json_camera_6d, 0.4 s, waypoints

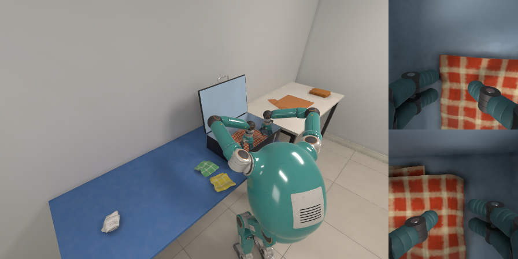R 629 53 1641, 18 73 66, 65 41 -63, 32, tips 0 -25 145, 12 24 147, -12 24 147. L 412 165 1487, 2 83 56, -64 -42 64, 32, tips 0 25 146, 12 -24 147, -12 -24 147. Base. Camera 1011, -1 -83 -56
{"right": {"position": [0.629, 0.053, 1.641], "rotation": [0.734, -0.545, 0.404, 0.655, 0.412, -0.634], "gripper": 0.032, "thumb": [0.000, -0.025, 0.145], "index": [0.012, 0.024, 0.147], "middle": [-0.012, 0.024, 0.147]}, "left": {"position": [0.412, 0.165, 1.487], "rotation": [-0.765, 0.373, -0.525, -0.643, -0.423, 0.638], "gripper": 0.032, "thumb": [0.000, 0.025, 0.146], "index": [0.012, -0.024, 0.147], "middle": [-0.012, -0.024, 0.147]}, "base": [0.000, 0.000, 0.000]}

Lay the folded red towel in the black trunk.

{"right": {"position": [0.630, 0.069, 1.652], "rotation": [0.735, -0.546, 0.402, 0.659, 0.435, -0.614], "gripper": 0.032, "thumb": [0.000, -0.025, 0.145], "index": [0.012, 0.024, 0.147], "middle": [-0.012, 0.023, 0.147]}, "left": {"position": [0.411, 0.181, 1.498], "rotation": [-0.765, 0.374, -0.524, -0.644, -0.447, 0.620], "gripper": 0.032, "thumb": [0.000, 0.025, 0.146], "index": [0.012, -0.024, 0.146], "middle": [-0.012, -0.023, 0.147]}, "base": [0.000, 0.000, 0.000]}
